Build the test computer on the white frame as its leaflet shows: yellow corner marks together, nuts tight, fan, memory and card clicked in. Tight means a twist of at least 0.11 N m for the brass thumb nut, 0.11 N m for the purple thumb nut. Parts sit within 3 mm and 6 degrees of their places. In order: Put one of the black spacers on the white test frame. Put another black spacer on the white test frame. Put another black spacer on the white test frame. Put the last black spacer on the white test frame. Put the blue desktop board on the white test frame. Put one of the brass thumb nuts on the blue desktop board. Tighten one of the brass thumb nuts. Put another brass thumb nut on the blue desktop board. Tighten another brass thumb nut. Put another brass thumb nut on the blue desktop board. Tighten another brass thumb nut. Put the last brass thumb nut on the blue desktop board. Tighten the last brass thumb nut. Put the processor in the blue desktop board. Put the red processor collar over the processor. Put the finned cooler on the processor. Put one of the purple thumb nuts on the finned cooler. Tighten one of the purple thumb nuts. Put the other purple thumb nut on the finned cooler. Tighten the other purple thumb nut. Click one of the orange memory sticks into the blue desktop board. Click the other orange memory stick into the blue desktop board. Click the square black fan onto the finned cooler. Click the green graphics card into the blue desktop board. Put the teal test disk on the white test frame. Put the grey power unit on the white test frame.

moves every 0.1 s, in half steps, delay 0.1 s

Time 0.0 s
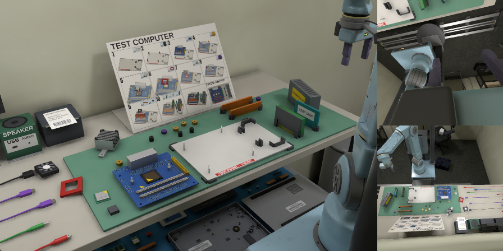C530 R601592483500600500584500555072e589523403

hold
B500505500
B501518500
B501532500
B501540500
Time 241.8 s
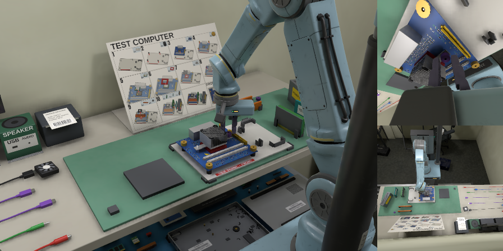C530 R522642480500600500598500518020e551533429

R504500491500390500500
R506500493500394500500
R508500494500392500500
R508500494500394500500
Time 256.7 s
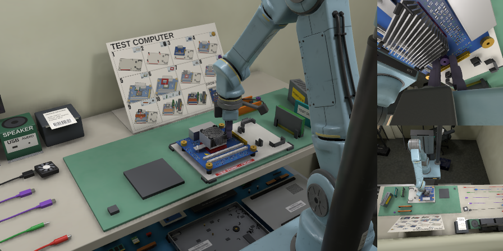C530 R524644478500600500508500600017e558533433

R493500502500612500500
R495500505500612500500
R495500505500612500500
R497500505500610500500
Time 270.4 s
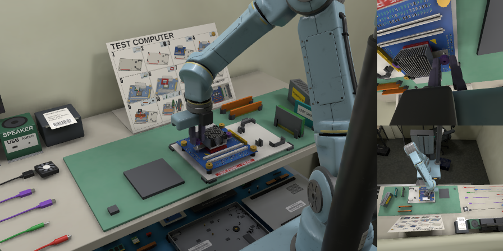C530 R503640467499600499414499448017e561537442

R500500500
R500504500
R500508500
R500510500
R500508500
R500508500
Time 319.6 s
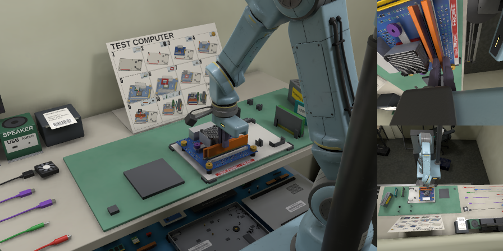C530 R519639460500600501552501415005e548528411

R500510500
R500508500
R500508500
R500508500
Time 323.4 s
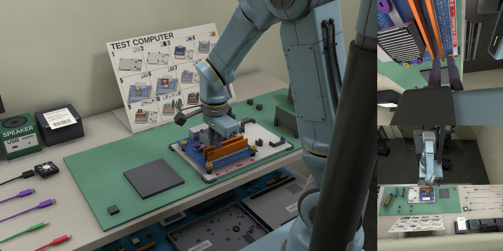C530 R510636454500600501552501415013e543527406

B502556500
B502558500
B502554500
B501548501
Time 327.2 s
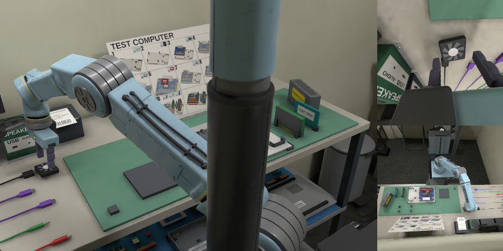C530 R393649461490599492568501427057e457573414

hold
hold
R502500501
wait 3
R498510499501500502500
R496520499501500504500
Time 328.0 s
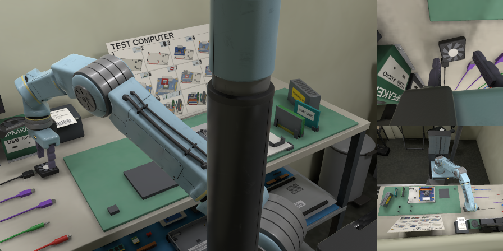C530 R393649461490599492568501427057e457573414

R497522497
R499520498
R499514498
R501508496
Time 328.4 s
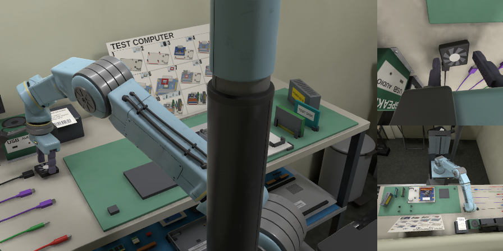C530 R392653461488599492568503427058e456574414

hold
R500500500
hold
R500502500500500500485
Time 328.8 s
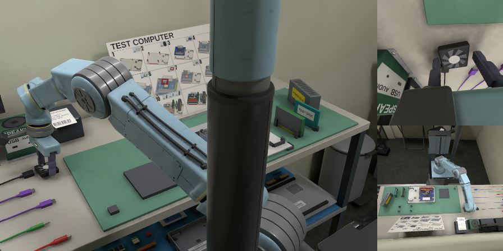C530 R392654460488599492568503427057e456574414

hold
R500500500
hold
hold
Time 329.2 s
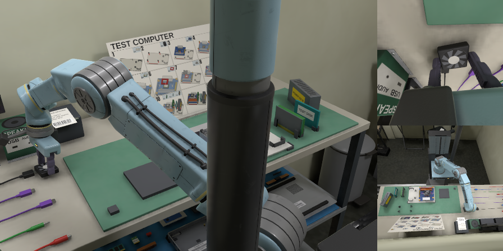C530 R392654460488599492568503427049e456574414

hold
R500500500500500500490
hold
hold
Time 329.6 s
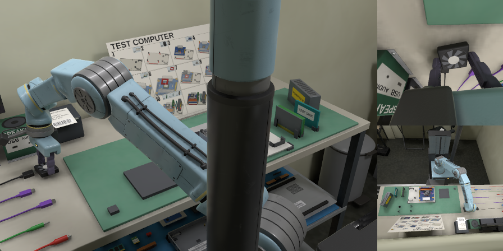C530 R392654460488599492568503427049e456574414

hold
hold
R500488500
R506476502
R534470505502502499500
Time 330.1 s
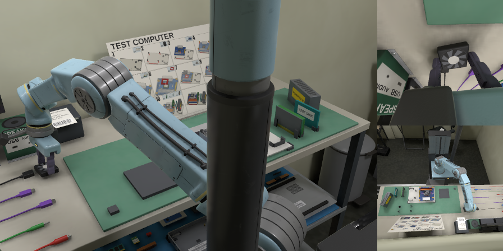C530 R392654460488599492568503427049e456574414

R568470509502504499500
R593472514501506498500
R607476517501506496500
R613478519502506494500
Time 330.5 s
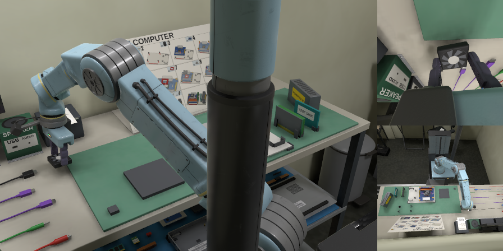C530 R406647462488599494566503425049e464563412

R613478517502506494500
R615480518501506496500
R617478518501506496500
R613480517502506494500
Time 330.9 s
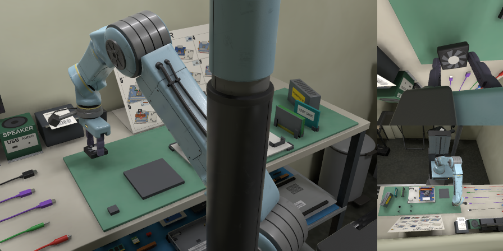C530 R434642467491600496562502422049e481548410

R611480517502506494500
R613480517501506496500
R615480518501506496500
R615480518501506496500
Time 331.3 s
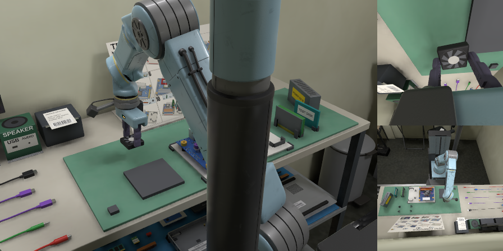C530 R460637471494600497559501419049e493541409

R611480517501506496500
R615480518502506494500
R615480518502506494500
R613482519501506496500
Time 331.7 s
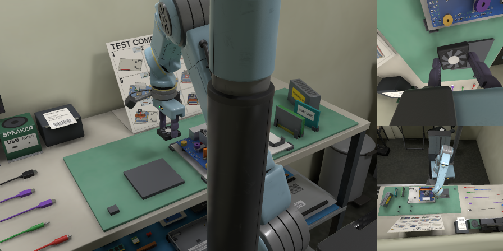C530 R485633475497600499555501417049e503536408

R611484517501506496500
R592494513501504496500
R566506509501504496500
R538512506
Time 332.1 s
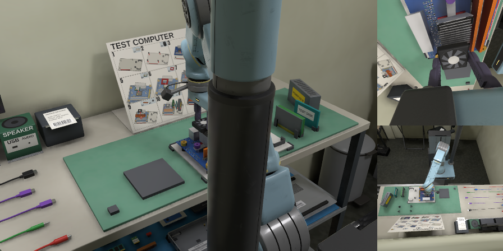C530 R505630478499600500552500415049e510535409

R512512503
hold
hold
hold
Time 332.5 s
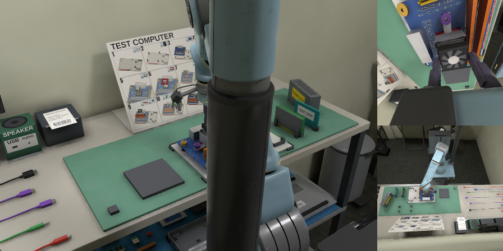C530 R510632479501600500551500414049e510535410

hold
R500504500
R498508499
R498510499
R500508500
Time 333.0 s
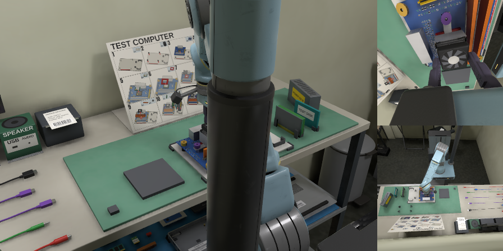C530 R510634479500600500551500414049e510536411

R502508501
R500506500
R500504500
hold
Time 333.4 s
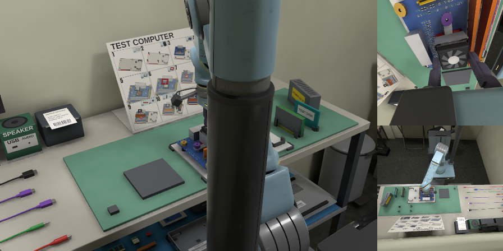C530 R510635479500600500551500414049e510536412

hold
R500506500
R500510500
R500512500
R500516500
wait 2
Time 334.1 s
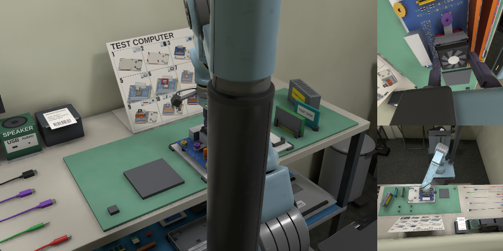C530 R510635479501600500551499414049e510536412

hold
R500508500
R500502500
R500498500
hold
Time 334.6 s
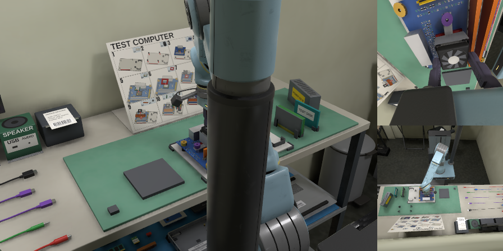C530 R510635479500600500551500414049e510536412

hold
R500498500500500500510
R500500500500500500506
R499500502
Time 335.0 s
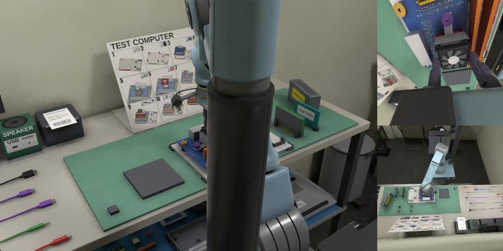C530 R510635479500600500551500414055e510536412

R498500501
hold
R500500500
hold
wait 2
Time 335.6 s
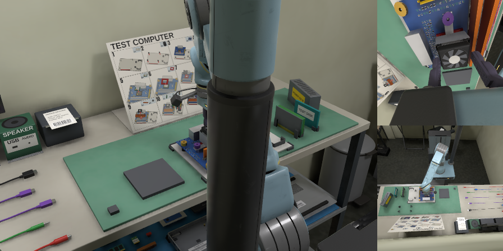C530 R510635479500600500551500414055e510536412

hold
R500488500
R500478500
R500474500
R500478500
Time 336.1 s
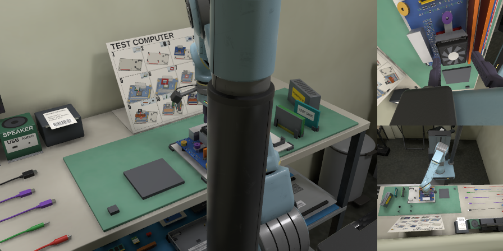C530 R510632479500600500551500414055e510536411

R500486500
hold
hold
hold
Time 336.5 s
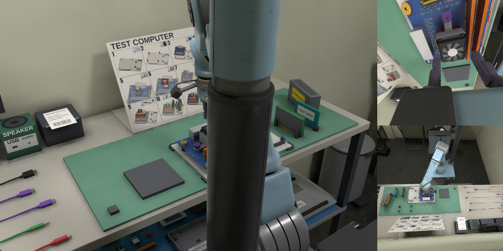C530 R510630479500600500551500414055e511535409

B500498500
B500491500
B499478500
B499464500
B499453500
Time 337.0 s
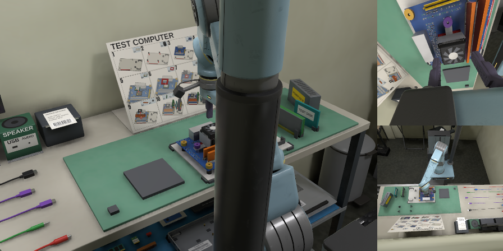C530 R515630482500600500551500414055e518535414

B498447500
B498446500
B499452500
B499462500
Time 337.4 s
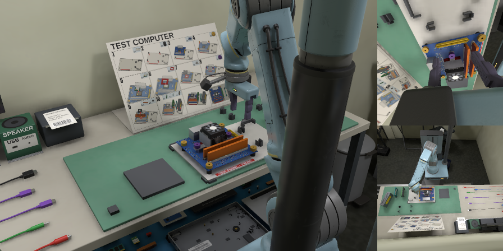C530 R535630494500600500551500414055e538535426

B499476500
B500491500
hold
hold
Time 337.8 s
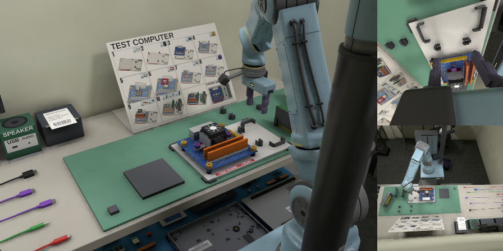C530 R542630499500600500551500414055e543535429

hold
hold
hold
R500498500
R502494501500496500470
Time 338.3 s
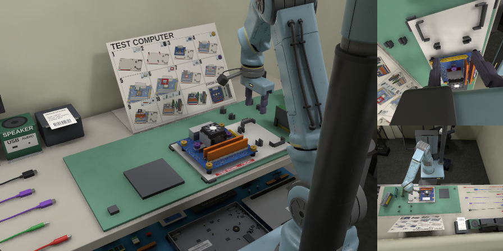C530 R542630499500600500551500414055e543535429

R518490503500472500500
R538490504500444500500
R554496506500424500500
R558504507500416500500
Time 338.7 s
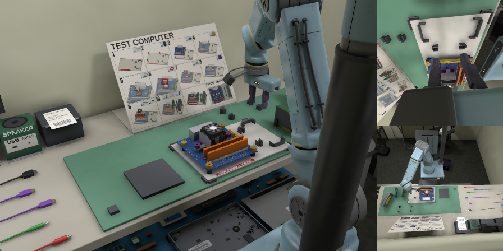C530 R546628499500600500569500428029e547534429

R560508507500412500500
R563510506502410501500
R561512505502412501500
R559516505500414500500
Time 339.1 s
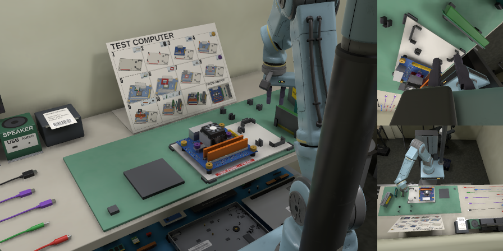C530 R561630501500600500600500494025e558534432

R554520506500416500500
R546522506502426501500
R526518503502456499500
R506514500501486498500
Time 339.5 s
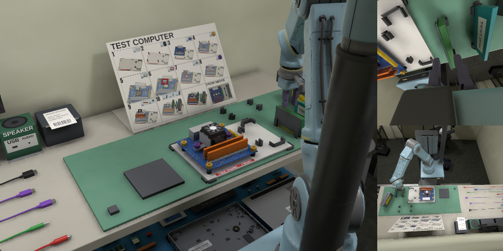C530 R572634502500600500588500547025e564536435

hold
hold
hold
hold
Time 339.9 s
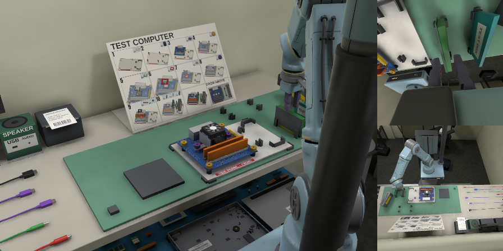C530 R572635502500600501585499552025e564536436

hold
R498500499
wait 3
R502512499
R502524499
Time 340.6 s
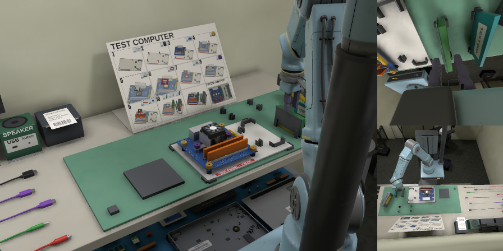C530 R572636502500600501585499552025e564536436

R502526501
R501522502
R501514502
R502508501
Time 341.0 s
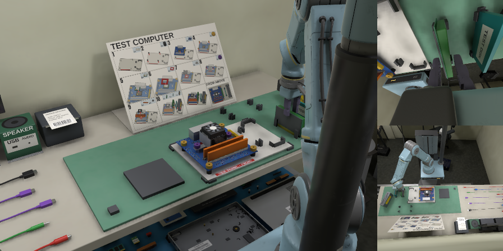C530 R573641502500600500585499552025e565538439

hold
hold
R499500502500498500485
hold
